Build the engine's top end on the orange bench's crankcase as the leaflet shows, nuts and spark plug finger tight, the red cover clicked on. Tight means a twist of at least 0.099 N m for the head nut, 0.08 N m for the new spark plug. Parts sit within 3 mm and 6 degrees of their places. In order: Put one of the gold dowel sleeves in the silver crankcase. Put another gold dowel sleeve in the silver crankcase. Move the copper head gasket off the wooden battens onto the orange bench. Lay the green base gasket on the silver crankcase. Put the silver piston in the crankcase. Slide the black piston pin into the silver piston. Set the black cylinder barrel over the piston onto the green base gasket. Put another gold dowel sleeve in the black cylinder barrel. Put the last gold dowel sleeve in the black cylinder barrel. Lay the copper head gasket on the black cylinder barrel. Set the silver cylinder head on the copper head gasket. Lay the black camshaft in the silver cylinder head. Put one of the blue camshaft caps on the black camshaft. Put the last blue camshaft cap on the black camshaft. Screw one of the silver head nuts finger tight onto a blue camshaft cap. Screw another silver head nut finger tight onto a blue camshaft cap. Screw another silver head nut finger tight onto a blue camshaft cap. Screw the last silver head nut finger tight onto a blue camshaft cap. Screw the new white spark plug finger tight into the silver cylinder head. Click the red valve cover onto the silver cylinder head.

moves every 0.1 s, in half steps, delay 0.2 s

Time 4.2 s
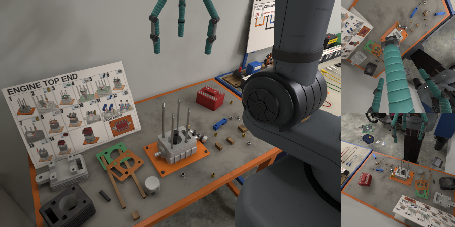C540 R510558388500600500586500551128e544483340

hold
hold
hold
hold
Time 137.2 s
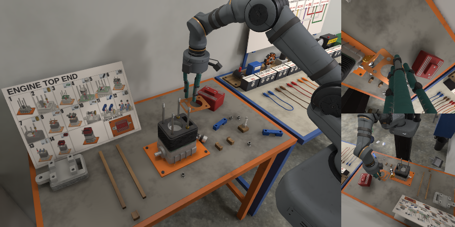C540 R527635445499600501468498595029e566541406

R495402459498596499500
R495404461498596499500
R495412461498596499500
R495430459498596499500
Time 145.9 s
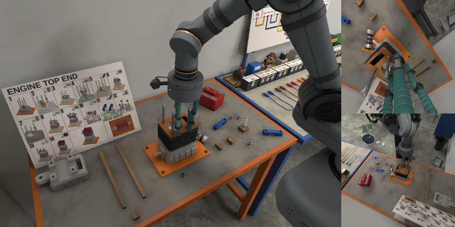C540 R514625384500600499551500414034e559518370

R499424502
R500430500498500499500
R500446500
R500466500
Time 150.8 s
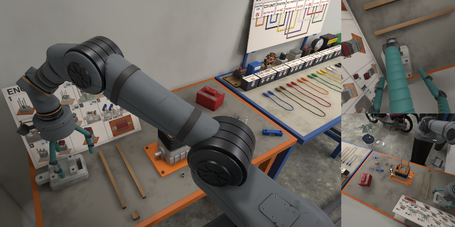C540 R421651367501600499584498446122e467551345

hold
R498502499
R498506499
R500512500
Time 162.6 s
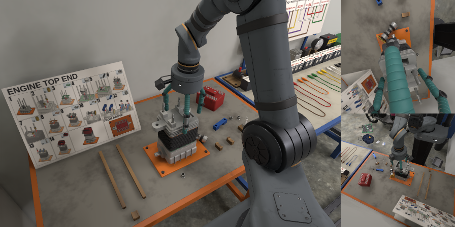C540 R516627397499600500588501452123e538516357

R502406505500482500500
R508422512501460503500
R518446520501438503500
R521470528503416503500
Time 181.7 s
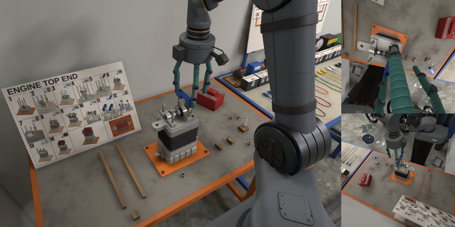C540 R521605400500600500498500600093e547513351

R500504500501500498500
R498508499502502496500
R496512498
R496512498
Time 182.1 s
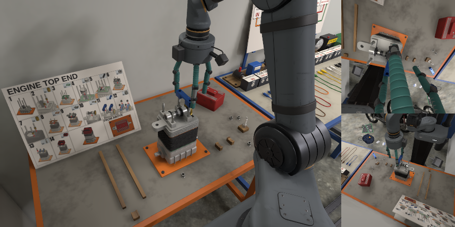C540 R521606400500600500498500600093e547513351

R500512500
R500498500
hold
hold
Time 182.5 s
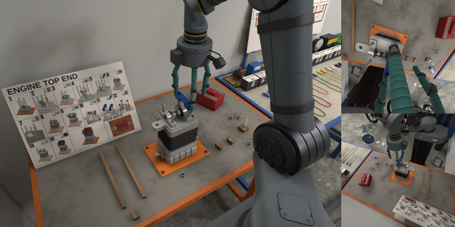C540 R521608400502600501499499600093e546513351

hold
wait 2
R500502500
R498504499
R497502501
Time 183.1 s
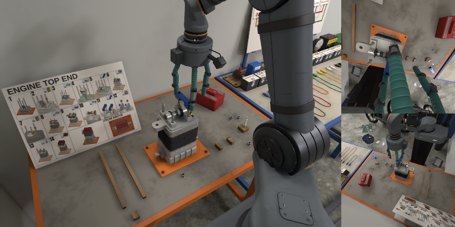C540 R521607400502600501499499600093e546513351

R499500502
hold
R501500503
hold
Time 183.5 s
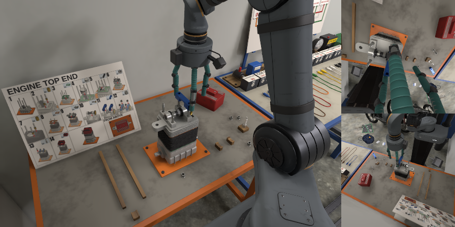C540 R521608400502600500499500600093e546513351

R502500501
hold
R501500498
R499500497
hold
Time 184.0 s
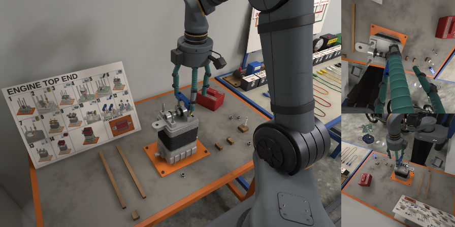C540 R521608400501600501499499600093e546513351

R498500499
R497500501
hold
R500500500
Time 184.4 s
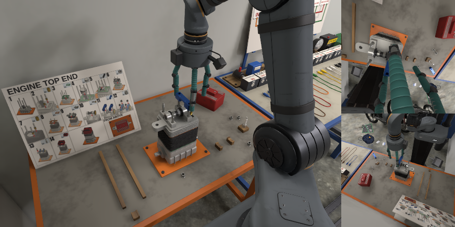C540 R521608400502600501499499600093e546513351

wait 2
R500502500
R500506500
R500510500
R500512500
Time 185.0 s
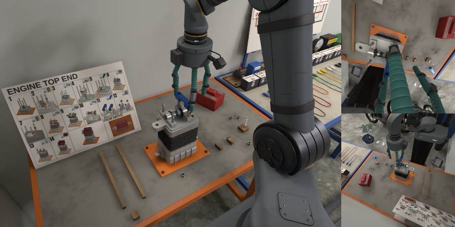C540 R521608400502600501499499600093e546513351

R500512500
R500512500
R500512500
R500512500
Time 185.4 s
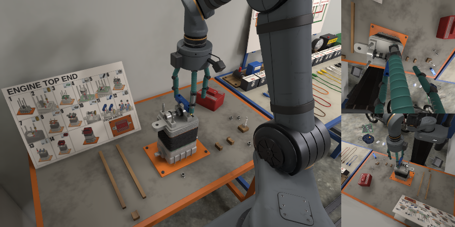C540 R521610400502600501499499600093e546514352

R500510500
R500510500
R500512500
R500512500
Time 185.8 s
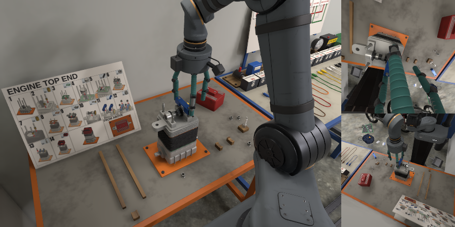C540 R521613400502600501499499600093e545514353

R500510500
R500510500
R500508500
R500500500
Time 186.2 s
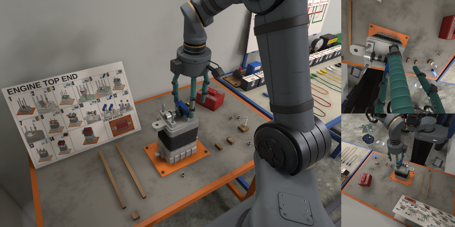C540 R521615400502600501499499600093e545515354

hold
hold
hold
hold
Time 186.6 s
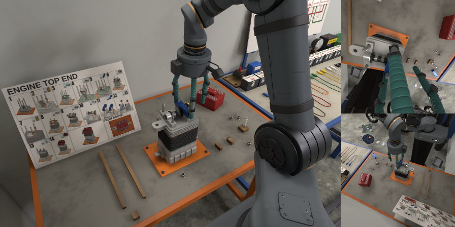C540 R521616400501600501499499600093e545515354

hold
R500500500500500500514
R500500500500500500509
hold
hold
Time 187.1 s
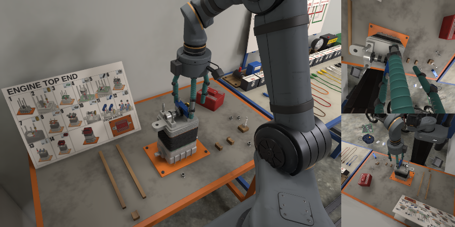C540 R521616400501600501499499600093e545515354

hold
hold
R500492500500500500506
R500480500
R506460502500502500500
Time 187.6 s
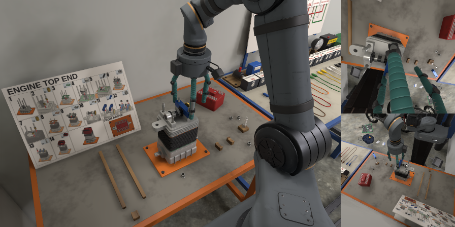C540 R521616400502600501499499600102e545515354

R514446503500504500500
R535452510500512500500
R556470517500520500500
R573504523500526500500
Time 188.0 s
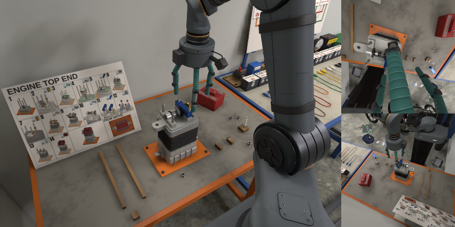C540 R522608400501600501500499600108e547513351

R583534525500528500500
R587550525500530500500
R589554526500530500500
R587556525500530500500
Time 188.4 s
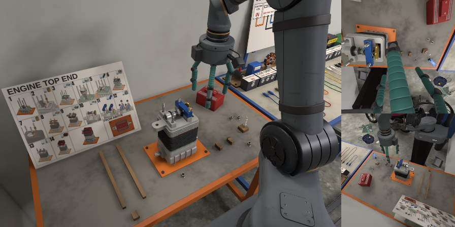C540 R539609405501600501521499598108e554513352

R587556525502530501500
R587554525502530501500
R588554523502528501500
R587554525502530501500
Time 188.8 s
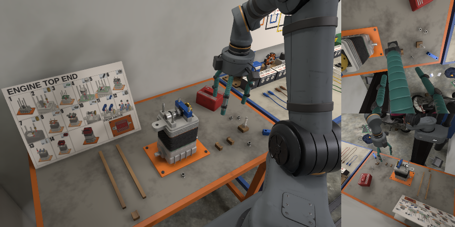C540 R558622410501600500542500591108e562517359

R587554525501530498500
R586554527501530498500
R586554527503530499500
R587554525502530501500
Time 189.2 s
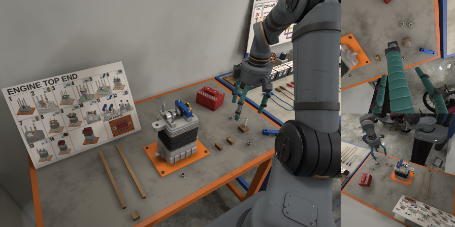C540 R577633415500600499561500579108e572524367

R587556525502528501500
R586556527503528499500
R586556527503530499500
R583552525503528499500
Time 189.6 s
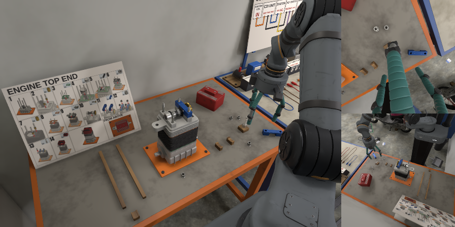C540 R596646420500600499577501563108e584534375

R575548522501526498500
R557538519501520498500
R536524513503512499500
R517510507
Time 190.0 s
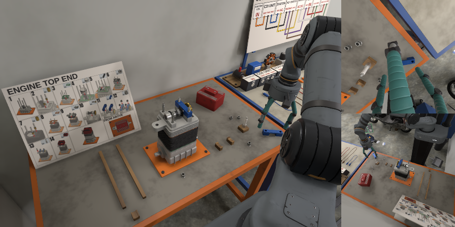C540 R613657425499600499589501546108e595548380

hold
R499500502501500498500
hold
hold
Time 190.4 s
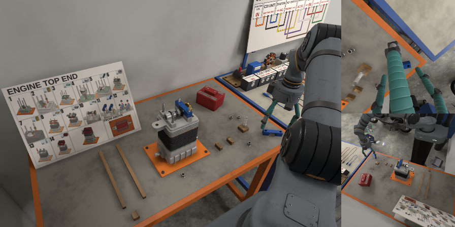C540 R617659426500600500590500543108e598552381

R499506502
R499514502
R499526502
R499532502
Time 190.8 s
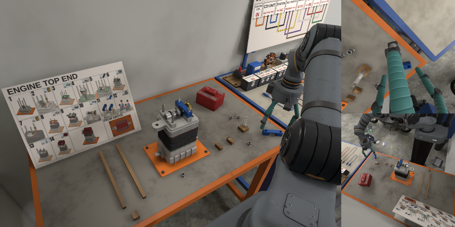C540 R616660426500600500590500543108e598552381

R497528501
R499518502502500501500
R500510500
hold
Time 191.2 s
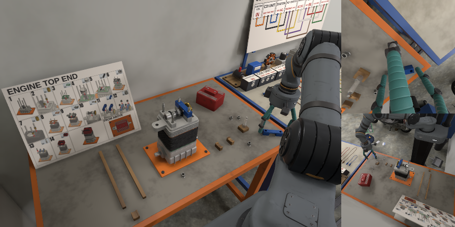C540 R616666427500600500590500543108e598556383

hold
hold
R500500500500500500460
R500500500500500500460
R500500500500500500460
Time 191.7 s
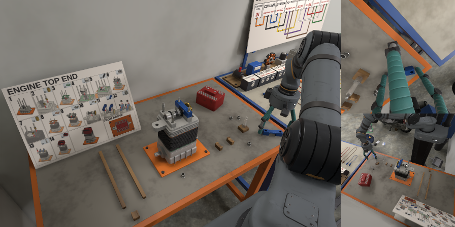C540 R616667427500600501590500543108e598557383

R500500500500500500460
R500500500500500500460
R500500500500500500490
R500500500500500500490
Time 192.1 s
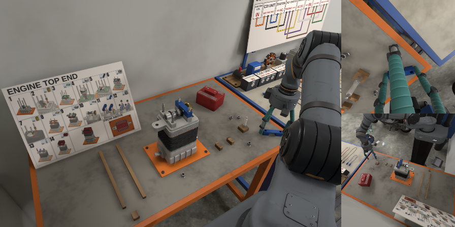C540 R616667426500600501590500543094e598557383

R499500502500500500490
hold
R500500500
hold
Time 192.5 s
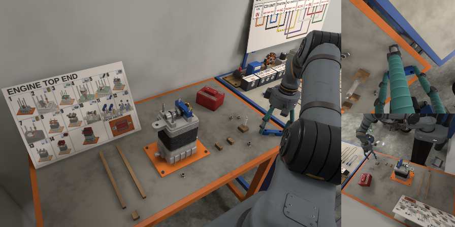C540 R616667427500600501590500543093e598557383

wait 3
R500492500
R496482498500498500500
R483464493500492500500
R468448489498484499500
R447436481498472499500
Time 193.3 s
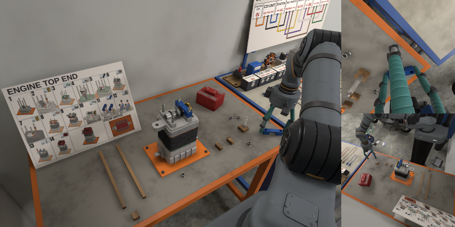C540 R616665427500600501590500543093e598555382

R430432476497464501500
R421430472497460501500e457434467
R419432471497458501500
R418434468497456501500
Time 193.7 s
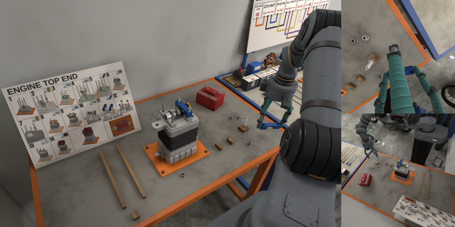C540 R606652423500600501580499559093e591542378

R414438467497456501500
R412440468496454500500
R412440468496454500500
R412440468497454501500
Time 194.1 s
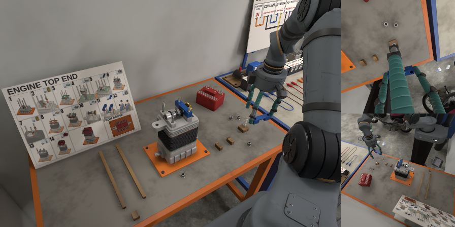C540 R590639418500600501561499579093e580528370

R410442467498454499500
R412442468498454499500
R411440470497454501500
R411440470497454501500
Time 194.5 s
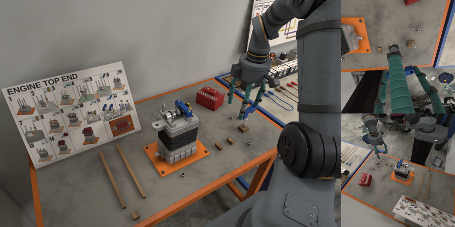C540 R569625410501600501526499597093e570519360

R411442470497454501500
R410442467498454499500
R410444467498452499500
R407452468498452499500
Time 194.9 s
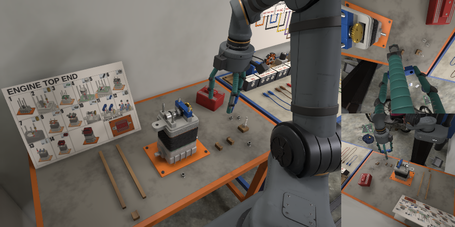C540 R552614405501600501496499600093e561513352

R405464467497450501500
R402478466497448501500
R398490464498448499500
R397498462498448499500
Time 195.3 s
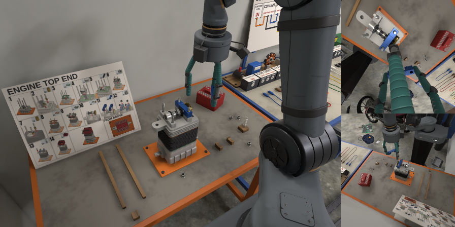C540 R532602398501600501461500592093e553511346

R398504464500448500500
R410514467499452502500
R426522474499460502500
R452522485499476502500
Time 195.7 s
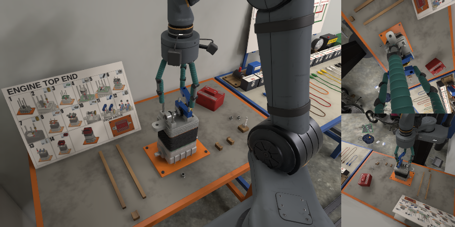C540 R507601389502600500425501566093e541511345

R475518492499488502500
R493510497
hold
R503498499500500500500
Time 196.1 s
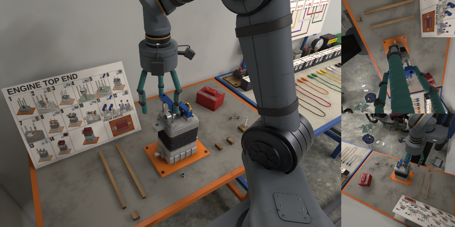C540 R496605386502600500413502549093e534513346

hold
R500500500
R500506500
R501510498502500501500
